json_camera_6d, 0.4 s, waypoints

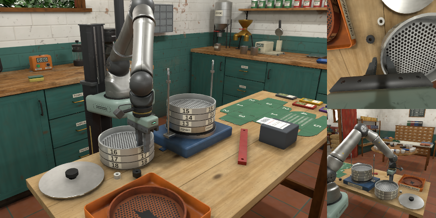R -70 130 925, 0 94 34, -68 -25 69, 26. Base. Camera 512, 0 -94 -34
{"arm": {"position": [-0.070, 0.130, 0.925], "rotation": [-0.734, 0.230, -0.639, -0.679, -0.250, 0.690], "gripper": 0.026}, "base": [0.000, 0.000, 0.000]}

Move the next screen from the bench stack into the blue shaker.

{"arm": {"position": [-0.070, 0.130, 0.925], "rotation": [-0.731, 0.231, -0.642, -0.683, -0.242, 0.689], "gripper": 0.000}, "base": [0.000, -0.001, 0.000]}
